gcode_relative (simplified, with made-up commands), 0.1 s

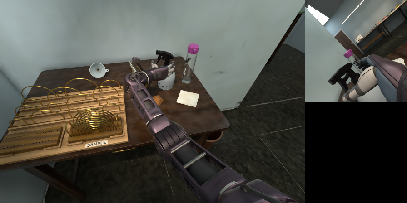R 697 -182 896, 93 -37 -9, -37 -93 0, 79, tips 12 -7 104, 18 85 105, 3 85 105, -11 85 102, -23 84 88. Base. Head -12 46. Camera 131 -17 1245, 68 -14 -72, -20 -98 0

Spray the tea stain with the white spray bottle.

G91 G1 X4.6 Y-2.6 Z-1.1 A0.0 B0.0 C0.0 S79.2
